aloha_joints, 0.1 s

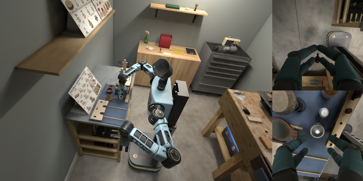R joints 76 63 -84 123 -97 85 46, 390 -201 84, -2 7 -100, -97 -24 0, 51, tips 19 -33 132, 19 33 131, -19 34 131, -19 -33 131. L joints 105 115 -83 135 -80 109 -68, 261 418 219, 0 1 -100, 0 -100 -1, 0, tips 19 6 130, 19 -7 130, -19 -13 131, -19 12 131. Torso joints 687. Base. Camera 229 875 1155, 1 -74 -67, -99 -11 11
[1.833, 2.001, -1.443, 2.361, -1.389, 1.904, -1.184, 0.00, 0.019, 0.006, 0.130, 0.019, -0.007, 0.130, -0.019, -0.013, 0.131, -0.019, 0.012, 0.131, 1.318, 1.092, -1.466, 2.146, -1.687, 1.483, 0.805, 0.45, 0.019, -0.033, 0.132, 0.019, 0.033, 0.131, -0.019, 0.034, 0.131, -0.019, -0.033, 0.131, 0.687, 0.000, 0.000, 0.000]

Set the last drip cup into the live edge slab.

[1.833, 2.000, -1.443, 2.361, -1.389, 1.904, -1.184, 0.00, 0.019, 0.004, 0.129, 0.019, -0.004, 0.129, -0.019, -0.007, 0.130, -0.019, 0.007, 0.130, 1.276, 1.082, -1.493, 2.124, -1.737, 1.439, 0.796, 0.45, 0.019, -0.033, 0.132, 0.019, 0.034, 0.132, -0.019, 0.034, 0.132, -0.019, -0.034, 0.131, 0.687, 0.000, 0.000, 0.000]
